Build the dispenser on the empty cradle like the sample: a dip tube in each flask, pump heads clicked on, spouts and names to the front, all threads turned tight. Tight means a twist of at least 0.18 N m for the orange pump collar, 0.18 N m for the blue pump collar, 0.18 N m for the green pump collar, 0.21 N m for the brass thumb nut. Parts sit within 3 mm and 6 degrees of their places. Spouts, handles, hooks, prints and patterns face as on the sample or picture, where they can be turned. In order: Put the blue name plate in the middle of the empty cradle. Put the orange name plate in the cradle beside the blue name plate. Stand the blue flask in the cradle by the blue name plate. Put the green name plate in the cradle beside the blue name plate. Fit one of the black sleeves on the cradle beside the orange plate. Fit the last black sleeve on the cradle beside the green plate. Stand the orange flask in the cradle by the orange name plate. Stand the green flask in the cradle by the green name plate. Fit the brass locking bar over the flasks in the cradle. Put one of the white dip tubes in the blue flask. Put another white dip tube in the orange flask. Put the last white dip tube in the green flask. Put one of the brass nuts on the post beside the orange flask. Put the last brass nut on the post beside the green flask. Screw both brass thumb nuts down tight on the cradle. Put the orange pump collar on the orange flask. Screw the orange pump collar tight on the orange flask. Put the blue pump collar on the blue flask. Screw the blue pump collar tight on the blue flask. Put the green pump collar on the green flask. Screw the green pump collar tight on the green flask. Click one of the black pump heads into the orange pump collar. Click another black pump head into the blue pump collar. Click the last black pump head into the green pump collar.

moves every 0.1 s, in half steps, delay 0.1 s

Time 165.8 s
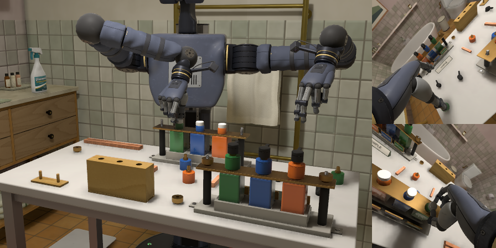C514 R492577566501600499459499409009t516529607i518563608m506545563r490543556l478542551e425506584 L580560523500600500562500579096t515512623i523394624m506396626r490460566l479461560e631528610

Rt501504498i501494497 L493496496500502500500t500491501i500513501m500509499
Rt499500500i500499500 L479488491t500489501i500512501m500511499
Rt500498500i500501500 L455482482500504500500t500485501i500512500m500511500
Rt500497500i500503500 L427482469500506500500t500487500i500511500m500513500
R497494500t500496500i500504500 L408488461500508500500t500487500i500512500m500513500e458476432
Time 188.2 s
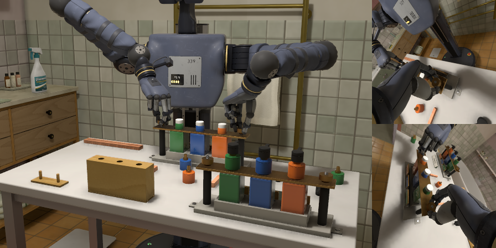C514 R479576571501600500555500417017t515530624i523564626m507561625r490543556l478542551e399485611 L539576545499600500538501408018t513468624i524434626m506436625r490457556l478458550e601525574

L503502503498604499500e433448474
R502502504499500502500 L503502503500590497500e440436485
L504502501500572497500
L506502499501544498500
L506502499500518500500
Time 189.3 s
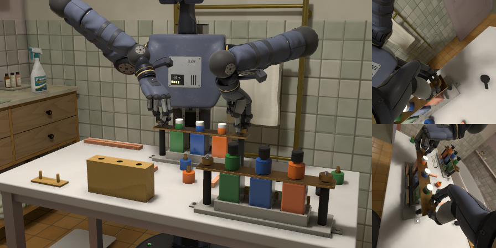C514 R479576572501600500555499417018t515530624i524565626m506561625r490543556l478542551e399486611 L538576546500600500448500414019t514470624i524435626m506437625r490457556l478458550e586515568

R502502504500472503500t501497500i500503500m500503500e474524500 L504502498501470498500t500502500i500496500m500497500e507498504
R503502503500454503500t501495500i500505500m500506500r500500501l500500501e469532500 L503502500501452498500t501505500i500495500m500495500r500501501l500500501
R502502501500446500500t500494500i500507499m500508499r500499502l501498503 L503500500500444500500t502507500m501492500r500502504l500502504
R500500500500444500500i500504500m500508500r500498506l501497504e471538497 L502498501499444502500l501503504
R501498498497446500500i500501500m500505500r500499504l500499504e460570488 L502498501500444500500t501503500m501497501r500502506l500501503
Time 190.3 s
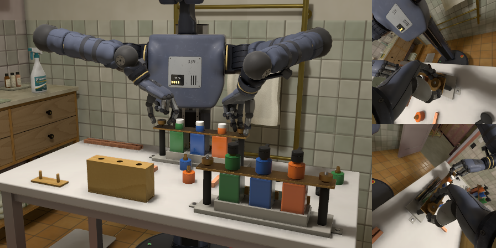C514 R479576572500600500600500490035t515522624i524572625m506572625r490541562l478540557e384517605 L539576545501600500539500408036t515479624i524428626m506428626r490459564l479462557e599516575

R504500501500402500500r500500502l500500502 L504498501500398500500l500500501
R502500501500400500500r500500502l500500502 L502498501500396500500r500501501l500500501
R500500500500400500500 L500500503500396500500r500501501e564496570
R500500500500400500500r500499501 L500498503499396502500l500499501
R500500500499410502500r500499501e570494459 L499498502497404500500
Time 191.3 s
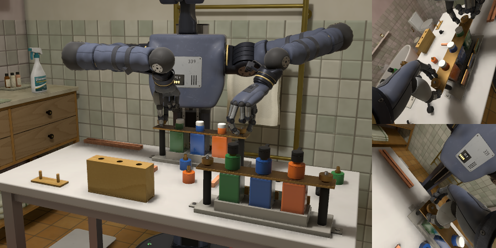C514 R480576572501600500501500600035t515522624i524572625m506572625r490540566l478540559e414527582 L540576546500600500584500554036t515479624i524428626m506428626r490460566l478461560e624512602

R500498500499440502500e543448494 L500498500500436500500e502526488
R500500500500446500500e537460496 L501498498500440500500
R500500500500464500500 L501500498499460502500e493506487
R500500500500486500500
L498500499500496500500
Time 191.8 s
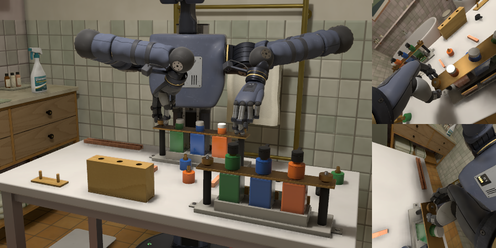C514 R480576572500600500452500588035t515522624i524572625m506572625r490540566l478540559e424518580 L540576546500600499545501589036t515479624i524428626m506428626r490460566l478461560e624515600

R500500500
hold
Rt500501501i500497500m500498500 Lt500498500i500504500m500503500
Rt500509501i500489500m500489500 Lt500489500i500511500m500511500
Rt500511500i500489500m500489500 Lt500498500i500502500m500502500
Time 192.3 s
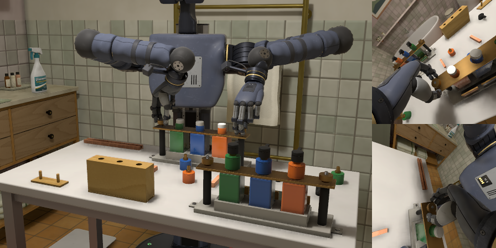C514 R480576572500600500452500587033t515522624i524571626m506571625r490540566l478540559e424518580 L540576546500600499543501590033t515478624i524430626m506429626r490460566l478461560e624515600

Rt500506499i499496499m500497499 Lt501489498i499505498m500505498r500500498l501500499
Rt501515495i498495497m500496497r500500498l501500498 Lt502481494i498509497m500508496r500500497l501500497
Rt503524491i498490496m499492495r500500497 Lt503471490i498515495m499515494
Rt503527490i498487496m499489496l501500497 L500498500500502500500m499512496r500500497
R499498502500518500500r500500497e492494504 L500498500500518500500r500500497l501500498
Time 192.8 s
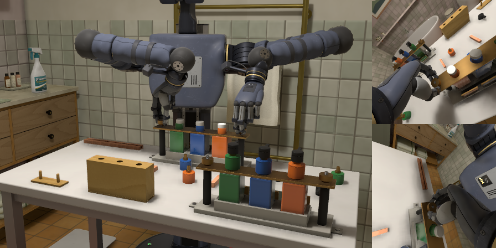C514 R480576572500600500452500588019t514529624i523564625m506563624r490540564l479540558e424518580 L540576546500600499544501590019t516470624i524436625m506436624r490460563l479461557e624515600

R497498503500542500500t504526491i498486496m500490496r500500497l501500498 L500500500500538500500t502474490l501499498
R499498502500562500500l501500498 L500500500500558500500r500500497l501499498
R499500502500574500500t504526490r500500497l500500498e455500515 L499500502500570500500r500500497l500500498
R499500502500580500500 L499500502500574500500e504532495
R497500503500584500500i498487496r500501497l500500498 L500500500500578500500t501475490i498514496r500499497l500500498e500544484
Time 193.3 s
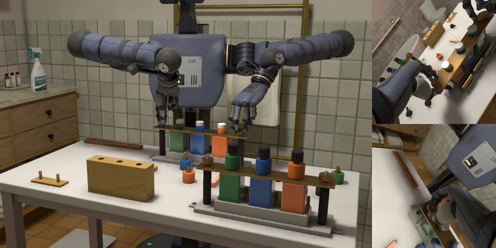C514 R480576572500600499499501600018t514529624i524563625m506562624r490540560l479540555e418518582 L540576546500600500579500561019t516470624i524436625m505436625r490460559l479460554e626518602

R497500503500586497500 L500500500500580500500
R497500503500590497500r500501498l500501498e426494540 L499500502500586500500
R497500503501598498500 L499500502498592499500t500476491m500512495r500499499l500499499
R500500503501602498500e426478556 L500500503500594500500
R499500504500602500500r500501499l500501499 L500500503500594500500
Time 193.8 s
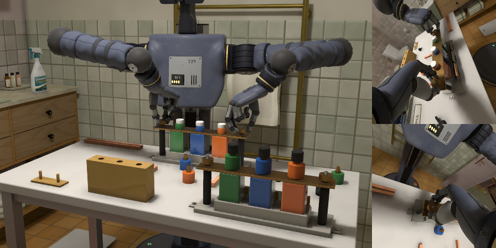C514 R480576571500600500574500567018t513529624i524563625m506562624r490541557l478541552e400516591 L540576545500600500599500486019t516470624i524436625m505436625r490459557l479459552e622524594

R499500504500600500500e449456559 L500500503498596499500r499499499l500499499
R500500503498600499500 L500500503498594499500
R500500503500594497500t506526490r499501499e487422554 L500500503501586498500
R502500504500584497500 L500500503501578498500e444494457
R502500504500570500500 L502500501498566499500t503474490i498512496r500499500
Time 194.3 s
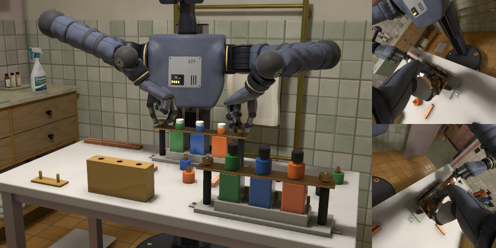C514 R479576571500600500599500483018t514530624i524563625m506563624r490542556l478541551e389502606 L539576545500600500555500416019t514471624i524437625m505436625r490458556l478458551e607525578

R502498504500546500500 L503500503498542499500
R502498504500526500500 L503500503498524499500e482494488
R502500504500518500500 L502500501500516497500
R503500505500516500500 L502500501498514499500
R503500505500516500500 L503500503500516500500
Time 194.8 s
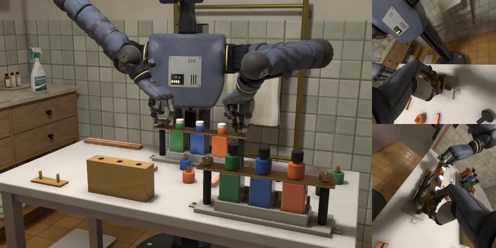C514 R479576572500600500587500451018t514530624i524563625m506563624r490542556l478541551e401481613 L539576545500600500525500403019t514470624i524437625m505436625r490457556l478458551e599524573

R502500504499518502500e560450518 L503500503500516500500
R502498504499518502500e545466514 L503500503500516500500
R503500505500516500500 L503500503498516499500
R503500505501516498500 L500500503498516499500
R503500503500518500500 L503500503500514500500
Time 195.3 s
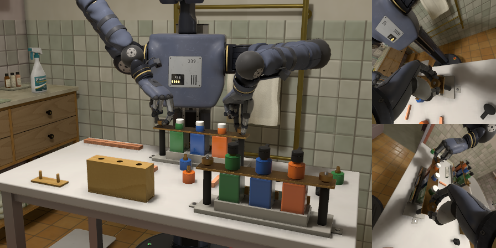C514 R479576572500600500579500438018t514530624i524563625m506563624r490542556l478541551e411472616 L539576545500600500510500401019t514470624i524437625m505436625r490457556l478458551e596524571

R503500503500518500500e463534488 L503500503500514500500e493492496
R505500504500526500500e461542484 L503500503498534499500e481482492
R503500503500540500500e464548478 L500500503498566499500e459458487
R503498503500538500500 L502500501500578500500e455448489
R503498503500522500500 L503500503500566500500e464456494
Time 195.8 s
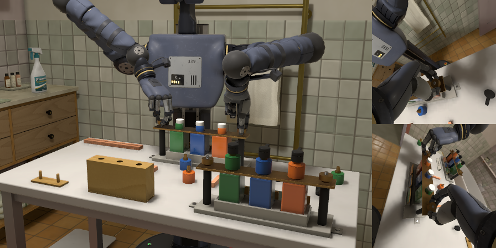C514 R479576572500600500560500420018t514530624i524564625m506563624r490542556l478541551e401482612 L539576545500600500473500404019t515471624i524437625m505437625r490457556l478458551e591519569

L503500503500544500500
L503500503501520498500
hold
L503500503498500499500
hold
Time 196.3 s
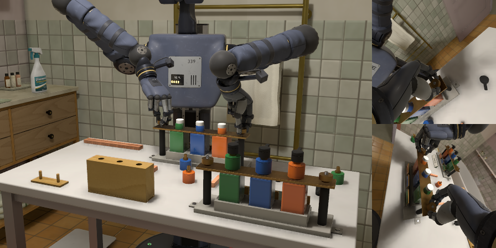C514 R479576572500600500555500417018t514530624i524564625m506563624r490542556l478541551e401483611 L539576545500600500448500414019t514471624i524437625m505437624r490457556l478458551e586514568

hold
R503498503500498500500t503513497i499493498m500495498e491512498 Lt502486496i499506498m500506498
Rt499500500i500499500m500499500e485518496 L503500503500498500500t500501500i500501500m500501500
R503500503500496500500t500499500i500502500m500501500 L503500503500494500500t500501500i500498500m500498500
R503500503500490500500t500498500i500503500m500503500e484516497 L503500503499488502500t500502500i500497500m500497500
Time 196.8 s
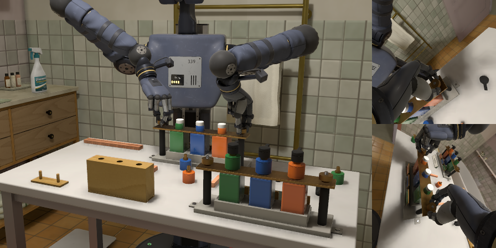C514 R479576572500600500556500417021t514528624i524564626m506563624r490542556l478541551e399485610 L539576546500600500449500414021t514473624i524437625m505437625r490457556l478458551e586514568

R503500503500472500500t500497500i500504500m500504500e470530502 L502500501499470502500t500502500i500496500m500496500e510496503
R502500501500454500500t501494500i500506500m500507500r500499502l500500501e462538502 L500500500500452500500t501505500i500493500m500494500r500501502l500501501
R497500500500446500500m500508501r501497503l500499504e463538504 L500498500500442500500r500503503l501503503
R498500499500444500500m500505501r500499506l500499503e464550497 L500500500500440500500t501503500m501496500r500502506l500501504
R501500498500444500500t500499500m500501501r500499504l501498505e460576488 L501500498500440500500i500498500l500501503
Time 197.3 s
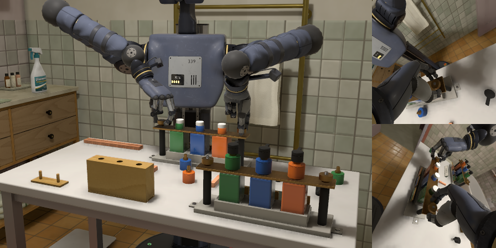C514 R480576572500600500581500441034t515522624i524571626m506572625r490540558l478541554e392493610 L539576546500600500484500401034t515478624i524430625m505430625r490459558l478460553e589514570

R501500498500438500500m500499500r500500503l501500503e460602480 L501500498500436500500r500500503l500499504
R500500500500430500500r500500502l500500503e472618472 L500500500499428502500r500500502l501501504
R499500502500424500500r500500502l500500502e492614465 L499500502499422502500r500500502l501501504
R499502502499414502500r500500502 L502500501500412500500r500500502
R500500500499404502500r500500502 L504500501500402500500r500500502e571500555
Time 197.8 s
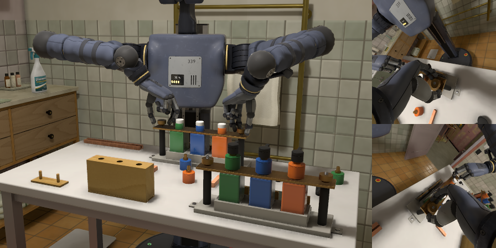C514 R479576572500600500600500501035t515521624i524572626m506572625r490540563l478540558e384519604 L539576546501600499550499413036t515479624i524428625m506428625r490460564l479461559e600515576

R503500500500400500500r500500502l501500501 L503500500500398503500r500500502
R502500501500400500500r500500502 L502498501499396502500
R502500501500400500500 L500498500499396502500
R500500500500402500500l500499501e577502449 L499498502499396502500
R500500500499412502500e571484460 L499498502499406502500
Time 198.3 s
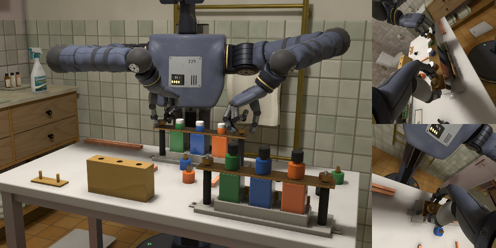C514 R480576572501600500559499581035t515521624i524572626m506572625r490540566l479540559e399530590 L540576545501600500600499492036t515479624i524428625m506428625r490460566l479461559e618516592

R500500500499422502500 L499498502499418502500
R499500502499428502500e553492476 L499498502500426500500
R498500499499432502500e550484479 L499500502502428501500e510498519
R498500499499434502500e548462485 L499500502502430501500e509516508
R500500500499436502500e546448491 L500500500500430500500e504524495
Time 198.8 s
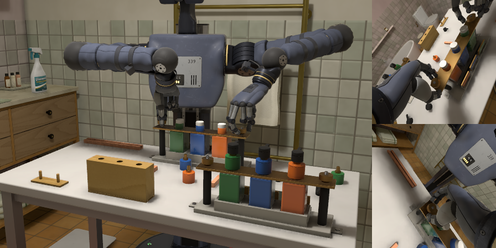C514 R480576572501600500492500600035t515521624i524572626m506572625r490540566l478539560e415527582 L539576546500600500579500562036t515479624i524428625m506428625r490460566l479461559e625513602

R502500501499440502500e539452496 L501500498498434499500
R500500500500450500500e535460498 L500498497499444502500
R498500499500472500500 L497498497499468502500e492498488
hold
hold
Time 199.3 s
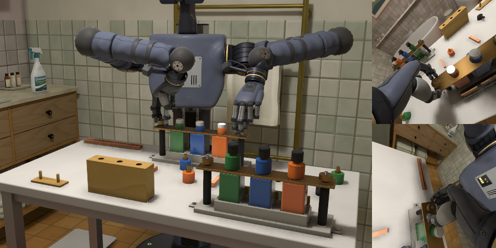C514 R480576572500600500452500588035t515521624i524572626m506572625r490540566l478539560e424516581 L539576546500600499544501590036t515479624i524428625m506428625r490460566l479461559e624516600

R500500500500500500500
hold
Rt500505500i500494500m500495500 Lt500495500i500504500m500504500
Rt500512500i500489500m500489500 L500498500t500488500i500511500m500511500
Rt501507499i500496499m500497499r500500499l500500499 Lt500494500i500506500m500505500
Rt500499500i500496500m500498500r500501500 Lt500492498m500503499r500500499l500500499
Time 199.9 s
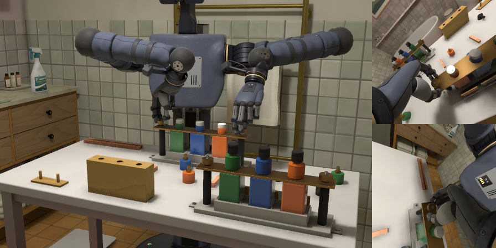C514 R480576572500600500451500587026t515526624i524567626m506567625r490540566l478539560e425516581 L539576546500600499544501590027t515475624i524432625m506432625r490460566l479461559e624516600

Rt501503499i500497499m500498499 Lt501484495i499506498m499506497r500500497l500500498
Rt501514496i499491498m500492498r500500499l501501499 Lt502474490i498511496m499511495l501500497
Rt502524493i498487496m500488496r500500497l501501497 L500500500i498512496r500500497
Rt502521494i498490497m500492497 Lt502475491i498513496m500512495r500500497l501499497
R500498500500506500500t502521494i498490497m499492497r500500497 L500498500500504500500i498513496
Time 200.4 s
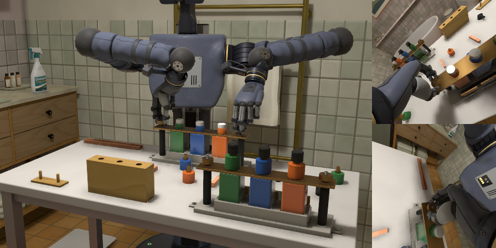C514 R480576572500600500452500587020t515528624i524563625m506563624r490540565l479539558e425516581 L540576546500600500544501590019t515469623i524435625m506435624r490460563l479461557e624516600

R500500500500526500500r500500497l500500498 L500498500500522500500m500512496r500500497l500500498
R499500502500546500500i498489497l500500498e477498507 L500500500500544500500r500499497l500500498
R500500503500564500500t503521493r500500497l500501498 L500500500500562500500
R500500503500576500500t503523492i498488496m500491496r500500497l500501498e451502516 L500500500500572500500r500499498l500499498
R499500502501580498500t504526491i498487495m500490496l500501498 L500500500500576500500e501526493
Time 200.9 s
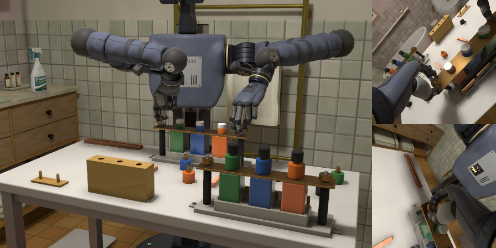C514 R480576572500600499481500598019t514528624i524563626m506562624r490540560l479540555e420516582 L540576546500600500568500573019t515469624i524435625m506435625r490459559l479460553e626518602

R499500502500582497500t504528490i498486495m500489496r500501497l500501498e439496528 L500500500498578499500r500499498l500499498e496542479
R499500502498586499500m500489495l500501498 L500500500500582500500
R499500502500592500500e432490540 L500500503500588500500
R499500502501596498500r499501499 L500500503500592500500r499499499l500499499
R499500502498600499500e432476555 L500500503500594500500
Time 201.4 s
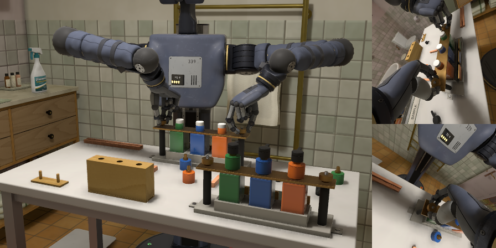C514 R480576572500600500558501582019t514528624i524562625m506562624r490541557l478542552e403515590 L540576545500600500600500507019t515469624i524435625m506435625r490458556l478459551e623524596

R499500502498600499500 L500500503498596499500
R500500503498600499500e454450560 L500500503498596499500
R500500503498598499500 L500500503501594498500
R500500503498592499500e504406552 L500500503501586498500
R500500503498584499500t506528490r500501499 L502500504498580499500e445488460
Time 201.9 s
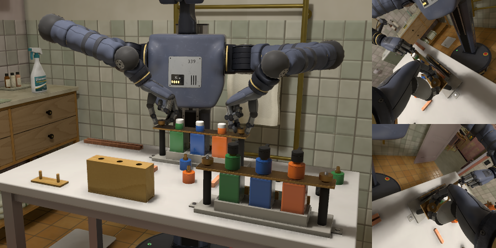C514 R480576572500600500600500502019t514528624i524562625m507562624r490542556l478542551e390504605 L539576545500600500569500427019t515469624i524436625m506435625r490458556l478458551e609526580

R502500504500560500500e562386535 L502500504498558499500
R502500504500534500500 L502500504500532497500
R500500503500518500500 L503500503500518497500
R500500503500514500500 L503500503498514499500
R502500504499514502500 L502500504498514499500
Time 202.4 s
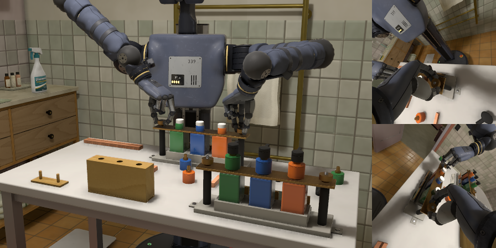C514 R480576572501600500589499455019t514528624i524562625m507562624r490543556l478542551e401481613 L539576545500600500529500404019t515470624i524436625m506436625r490458556l478458551e599524573

R502500504499516502500e552456512 L503500503498514499500
R500500503500516500500e541468510 L503500503500514500500
R500500503502514501500e525482507 L503500503498514499500
R502500504502514501500e507496504 L503500503498514499500
R503500505500514500500e478516495 L502500504498514499500
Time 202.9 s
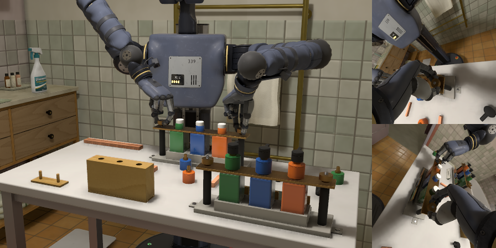C514 R479576572500600500582500442019t514529624i524563625m507563624r490543556l478542551e412472616 L539576545499600500515500401019t515470624i524436625m506436625r490458556l478458551e597524572

R502500504500516500500 L503500503500512497500
R500500503499516502500e459534487 L503500503498512499500
R502500501499516502500 L503500503498516499500
R502500501500528500500e461546481 L502500504498542499500e476478491
R500500503500544500500 L502500504498572499500e458448489
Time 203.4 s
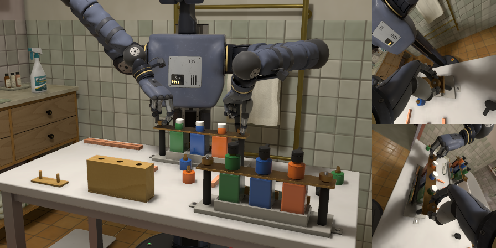C514 R480576572500600500573500431019t514529624i524562625m507563625r490543556l478542551e404478614 L539576545500600500502500400019t515470624i524437625m506436625r490458556l478458551e595524570

R499500502498536499500e484530482 L503500503498576499500e458444492
R502500501 L503500503498562499500e466450498
L503500503498536499500
L504500501498514499500
hold
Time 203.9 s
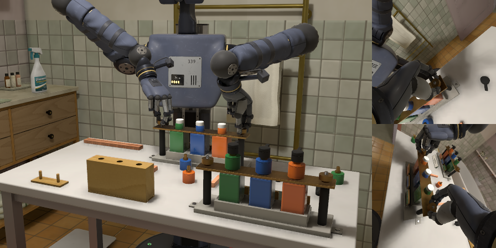C514 R480576572501600500556500417019t514529624i524562625m507563625r490543556l478542551e400484610 L539576545500600500449500414019t515470624i524437625m506436625r490458556l478458551e586513569

hold
Rt504517495i498491497m499492497e493508496 Lt501484495i499507498m500507497
Rt501503500i500498500m500499500e488514496 L506500502498498499500t500497500i500501500m500501500
R502500501500496500500t500499500i500501500m500501500e485516496 L504500501498494499500t500501500i500499500m500499500
R502500501499490502500t500498500i500502500m501503500e484518497 L504500501498488499500t500502500i500497500m500497500
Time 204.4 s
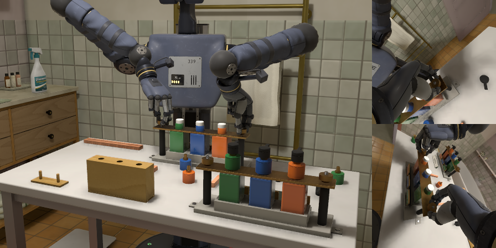C514 R480576572501600500556500417020t514528624i524563626m506564625r490543556l478542551e399485610 L539576546500600500448500414020t515471624i524436625m506436625r490458556l478458551e585513569

R502500501499472502500t500497500i500503500m500503500e473526501 L504500501498470499500t500502499i500496500m500496500
R500500500502454501500t501495500i500507500m500506500r500499501l500499501e463536504 L503500500500452500500t501505499i500494500m500494500r500501502l500501501
R498500499500446500500t501495500i500507500m500507500r500497503l500500503e465538502 L500500500500442500500t501505499r501503503
R500500500498444499500m500504500r500498506l501498505e463550498 L500500500500440500500t501504500i500496500r500501506l500501504
R500498500498444499500l500499503e459576490 L500500500499442502500r500501504l501503505
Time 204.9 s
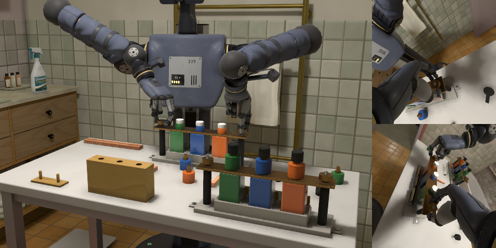C514 R480576572500600500578500438032t515523625i524570626m507570625r490541557l478541552e392493610 L540576546500600500479500402032t515477624i524430625m506430625r490459557l478459551e589513570

R500500500500438500500r500500503l501498505e462602480 L500500500499436502500t500500501r500500503l501501506
R500500500500430500500r500500502e473616473 L500500500500428500500m500499500r500500502e545502524
R500502500500424500500r500500502l501499503e492614465 L500500500500422500500r500500502l500499503
R498502499499414502500r500500502 L502500501499412502500r500500502e563498543
R500500500499406502500r500500502l500500501 L502500501499402502500r500500502e575514553
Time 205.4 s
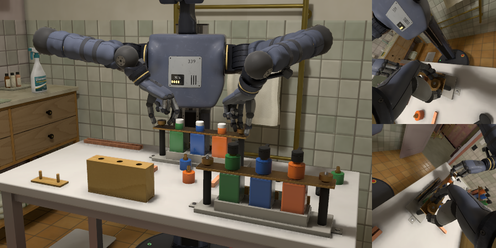C514 R480576572500600500600500493035t515521624i524572626m507572625r490540563l479539558e384519604 L539576546501600500542499409035t515479624i524428625m506428625r490460563l478460558e600514576

R503498503500402500500r500500502 L504500501500396500500r500500502
R503500503500400500500r500500502 L504500501502396501500r500500502l501501501
R500502500500400500500 L500498500499396502500e561502568
R498502499499402502500 L499498502499396502500
R500500500499410502500e573492458 L499498502499406502500e535488555
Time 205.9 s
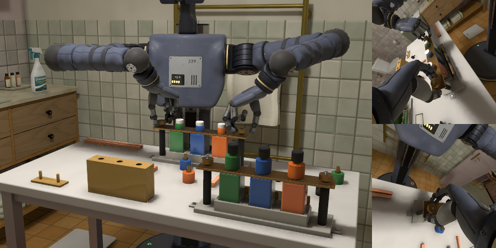C514 R480576572501600500566499575035t515521624i524572626m507572625r490540566l478539559e398529590 L540576545501600500598499482035t515478625i524428625m506428625r490460566l479461560e619517592

R500500500499422502500 L499498502499418502500
R498500499499428502500e557488474 L499498502500426500500
R498502499499432502500e553484479 L497500500500430500500
R500500500499436502500e548464485 L497500500500432500500e505500509
R500498500499438502500e546450491 L500500500500432500500e505524497
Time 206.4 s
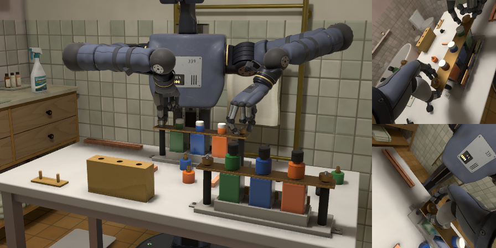C514 R480576572501600500498500600035t515521624i524572626m507572625r490540566l478539559e415527582 L540576546501600500583500556035t515478625i524428625m506428625r490460566l479461560e624512602

R500498500499440502500e541452494 L503500500500434500500e502528488
R502500501499448502500e535458498 L501500498499442502500
R499500502500470500500 L498500499499466502500e494508488
R497500500500490500500 L496498499500488500500
L498500499
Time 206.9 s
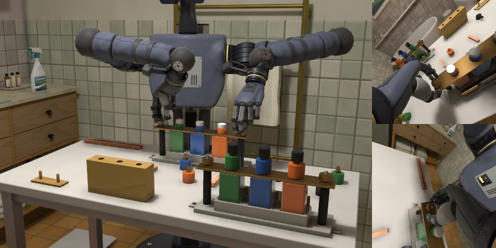C514 R480576572500600500452500588035t515521624i524572626m507572625r490540566l478539559e424516581 L540576546500600499545501589035t515478625i524428625m506428625r490460566l479461560e624516600

hold
hold
hold
hold
R502500501
hold
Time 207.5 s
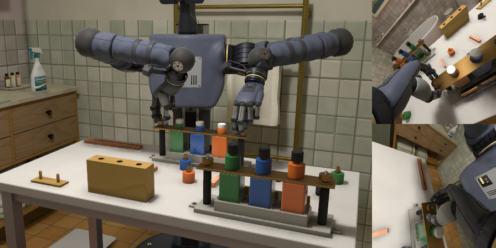C514 R480576572500600500452500588035t515521624i524572626m507572625r490540566l478539559e424517581 L539576546500600500544500590035t515478625i524428625m506428625r490460566l479461560e624517600

hold
hold
Rt500509500i500490500m500492501 Lt500491500i500507501m500507501
Rt500503499i499497499m500499500 Lt500488500i500511501m500511501
Rt501512497i499493498m500495498r500501498l501500499 Lt500494500i500506500m500505500
Rt500499500i500494500m500494500r500501500l501500500 Lt500492498i499504498m500504498r500500499l500500499
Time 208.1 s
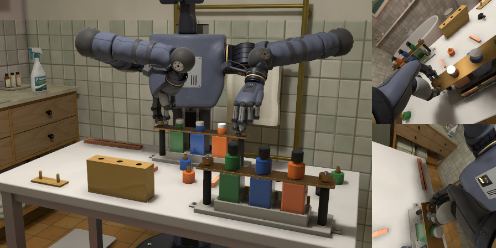C514 R480576572500600500452500588026t515526624i524566625m507568625r490540566l478539559e425517581 L539576546500600500544500590022t515471625i524434626m506435626r490460566l479461560e624517600

Rt500497501i500497501m500496501r500500501 Lt501482494i498508497m500507496r500500497l500500498
R499498502i500503501m500497501 Lt503472489i498513496m500512495l501500497
Rt500505499i499497499m500498499 Lt503473489r500500497
Rt501517496i499491497m499493497r500500497l500500498 Lt503473489i498515495m500512495r500500497l501499497
Rt502527491i498484495m499488494l500500497 Lt501481494i498511497m500509497
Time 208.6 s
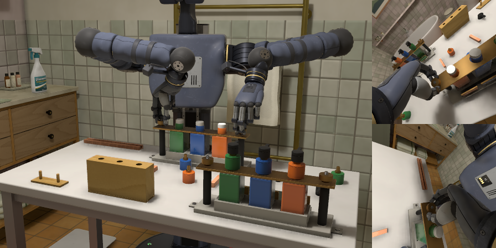C514 R480576572500600500452500588023t515526624i523565626m507563625r490540566l479539559e425517581 L540576546500600500544500590018t516469624i525435625m506436625r490460562l479461557e624517600

Rt502520494i499488497m499490496l501500497 Lt501479493r500500497l500500498
R500500500500512500500r500500497l501501497 L500498500500512500500t502476491i497513496m499511496r500500497l500500498
R500500500500534500500m500492497r500500497e482496506 L500498500500532500500t501481494i498510497m500508497l500500498
R499500502500556500500l500500498 L500500500500552500500r500499498l500499498
R499500502500570500500i497489496r500500497l500500498e455500515 L500500500500566500500t501480493i498511497r500499498l500499498
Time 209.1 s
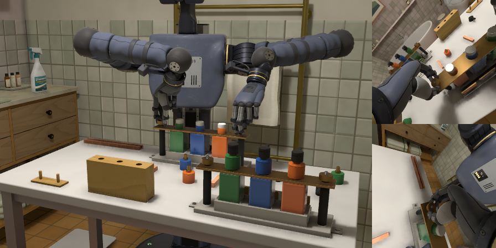C514 R480576572500600500468500595018t514528624i525562626m506561624r490540561l479540555e423516581 L540576546500600500558500582019t516469624i524435625m506436625r490460558l479460553e625518601

R499500502501578498500t504520494l500500498 L499500502500574500500t502477492i498512496m500510496
R499500502500580497500t504523493i497488496m500491497r500501497l500501498e441498524 L499498502500578500500t502474490i497514495m499511495r500499499l500499499e500528487
R499500502498582499500t505526491i497487495m500490496l500501498 L499500502500578500500t502473489m499512495l500499499e493540477
R499500502500588500500t505527490i497486495r500501498 L500500503500584500500t502477491i498512496m500510496r499499499
R499500502501594498500t506527490r500501498l500501499e428488544 L500500503498590499500t502480493i498511497m500508497r499499499l500499499
